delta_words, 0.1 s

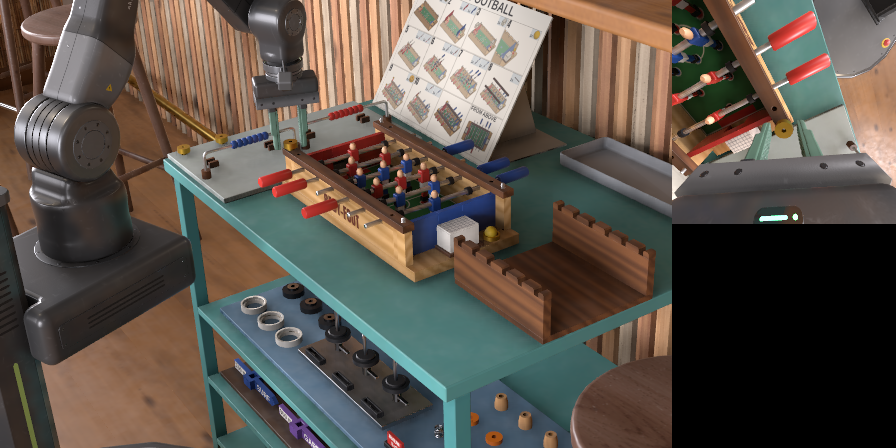R -135 785 1846, 0 100 0, -99 0 -17, 36. Base. Camera 897, -3 46 89, 100 7 0

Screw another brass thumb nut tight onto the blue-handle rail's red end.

R up 12 tipaway 0 open 1 B500500500
